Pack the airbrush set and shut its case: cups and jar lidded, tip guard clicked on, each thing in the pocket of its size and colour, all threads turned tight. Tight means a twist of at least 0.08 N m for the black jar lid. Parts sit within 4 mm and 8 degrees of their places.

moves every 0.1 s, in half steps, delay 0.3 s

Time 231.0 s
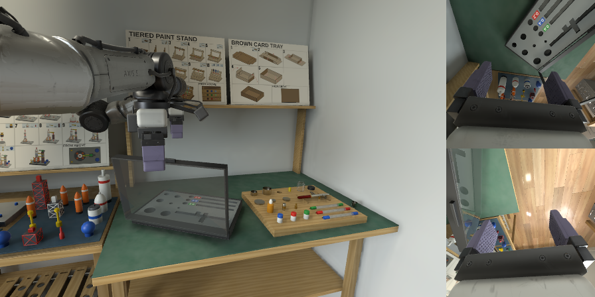C512 R465533371500600500526500403094e446493291 L456535470500600500526500403094e379517474

hold
B498500494
B492500480
B484500462
B477499447
B474498440
B475498442
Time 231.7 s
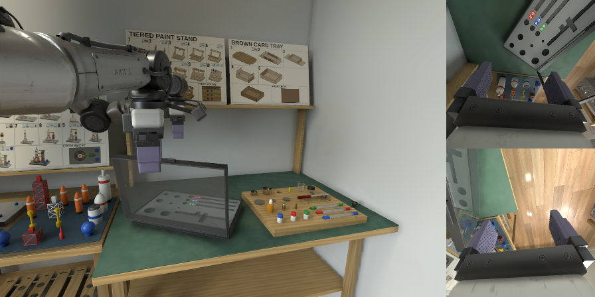C512 R463532365500600500522500402094e443493288 L458534465500600500522500402094e381517473

B479497452
B486497467
B494499485
hold
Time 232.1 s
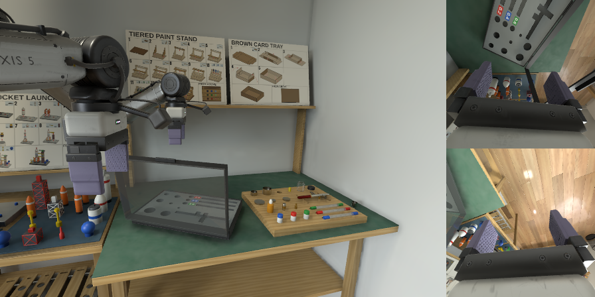C512 R450533341500600500505500400094e419493270 L462535441500600500505500400094e388517462

hold
hold
hold
hold
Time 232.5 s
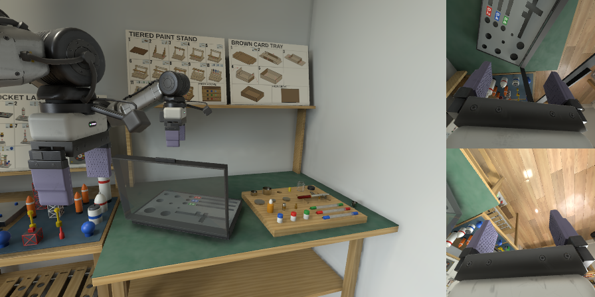C512 R447533336500600500501500400094e409493263 L463535434500600500501500400094e390517457

hold
R499482496500490500500 L502486483496502498500e506496501
R499460488500476500500 L505472461488504494500e512492499
R500434467500454500500 L513464423472510487500e511488504
